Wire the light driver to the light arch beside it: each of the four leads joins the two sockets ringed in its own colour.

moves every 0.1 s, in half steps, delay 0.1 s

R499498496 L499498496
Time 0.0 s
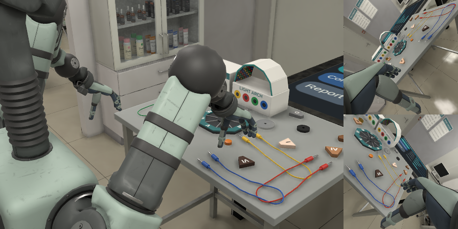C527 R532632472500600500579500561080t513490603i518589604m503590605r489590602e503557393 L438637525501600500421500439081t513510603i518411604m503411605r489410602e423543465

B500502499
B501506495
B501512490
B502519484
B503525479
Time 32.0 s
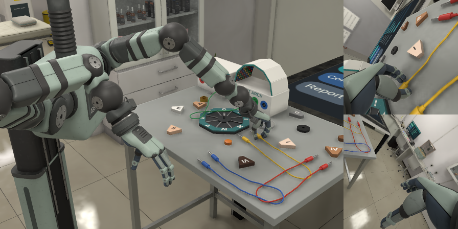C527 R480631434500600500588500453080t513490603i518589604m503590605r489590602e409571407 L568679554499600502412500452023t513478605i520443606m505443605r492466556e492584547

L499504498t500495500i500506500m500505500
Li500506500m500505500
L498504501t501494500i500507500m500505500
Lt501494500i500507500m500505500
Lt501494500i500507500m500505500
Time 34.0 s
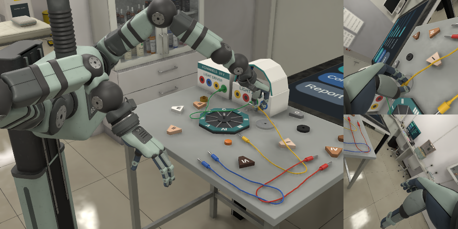C527 R480631434500600500588500453080t513490603i518589604m503590605r489590602e409571407 L566651561498600502411500454007t512472605i520454605m506450605r492466549e483566552

L475490574501534502500
L475498570499538503500
L477500569499540503500r500499499
L475500570499540503500
L475500570499538503500
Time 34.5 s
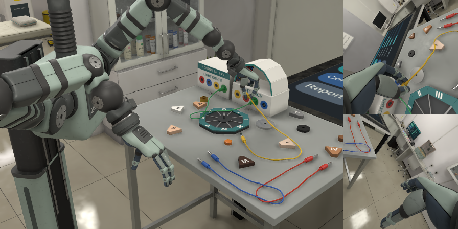C527 R480631434500600500588500453080t513490603i518589604m503590605r489590602e409571407 L559649579498600502401498486007t512472605i520454605m506450605r492464547e480557568

L475500570501538502500
L475498568501540502500
L473500569501540502500
L475500570501540502500
L475498570501538502500
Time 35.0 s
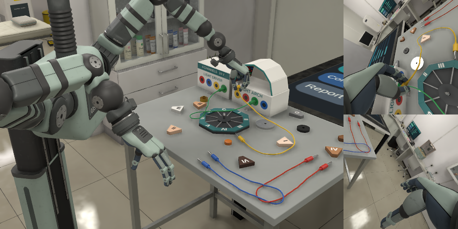C527 R480631434500600500588500453080t513490603i518589604m503590605r489590602e409571407 L553649598497600503402497522007t512472605i520454605m506450605r492464547e478556587

L475500568501538502500
L476508565501540502500
L477520561501540502500
L481538549501538502500
L487554536501538502500
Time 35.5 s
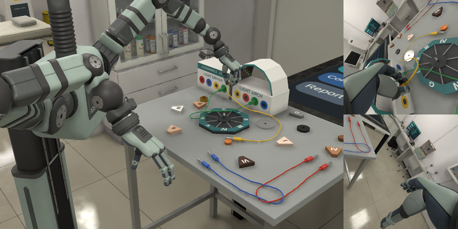C527 R480631434500600500588500453080t513490603i518589604m503590605r489590602e409571407 L547652615498600505417495555007t512472605i520454605m506450605r492464547e477562605

L492562520501538502500
L493564511503538501500
L495550504502530499500
L496536501500522500500
L498518501
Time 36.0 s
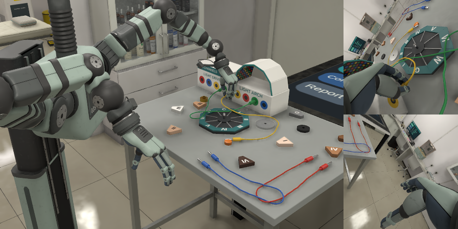C527 R480631434500600500588500453080t513490603i518589604m503590605r489590602e409571407 L546667619498600507438494578007t512472605i520454605m506450605r492464547e483578613

L497508499500504500500
L497500499
hold
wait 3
L497496497
hold
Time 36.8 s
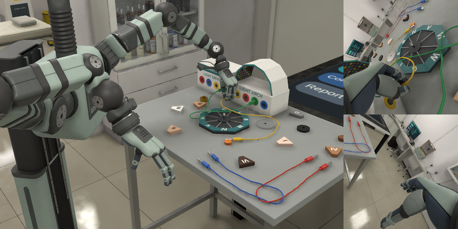C527 R480631434500600500588500453080t513490603i518589604m503590605r489590602e409571407 L546669619498600507441494580007t512472605i520454605m506450605r492464547e484581615

hold
hold
L500498500
L504498501499500498500
L507498502
L506498504
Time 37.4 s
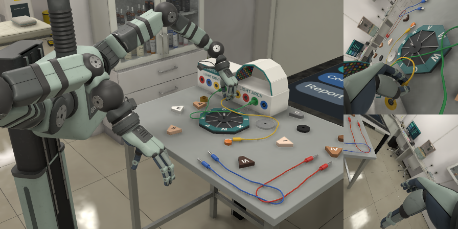C527 R480631434500600500588500453080t513490603i518589604m503590605r489590602e409571407 L546669619499600507441494580007t512472605i520454605m506450605r492464547e484581615

L506498504
L506498504
L506498504
L506498504
L504498505
